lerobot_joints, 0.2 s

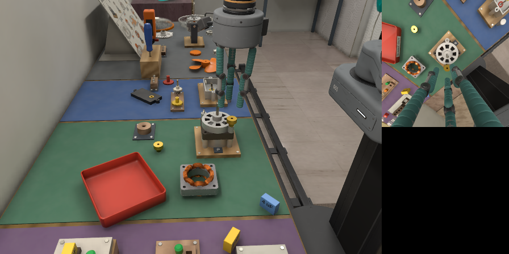R joints -69 85 19 102 -18 68 148, 452 52 153, 2 0 -100, -5 -100 0, 35. Torso joints 703. Base. Camera 569 663 489, -3 -83 -56, -100 4 -1
{"j1.pos": -68.8, "j2.pos": 84.6, "j3.pos": 19.2, "j4.pos": 102.4, "j5.pos": -18.4, "j6.pos": 67.7, "j7.pos": 148.3, "grip.pos": 27, "t1.pos": 702.7, "forward.pos": 0.0, "left.pos": 0.0, "turn_left.pos": 0.0}

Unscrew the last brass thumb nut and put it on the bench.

{"j1.pos": -74.4, "j2.pos": 90.4, "j3.pos": 23.9, "j4.pos": 103.1, "j5.pos": -16.8, "j6.pos": 61.8, "j7.pos": 157.3, "grip.pos": 27, "t1.pos": 702.6, "forward.pos": -0.1, "left.pos": 0.0, "turn_left.pos": 0.0}
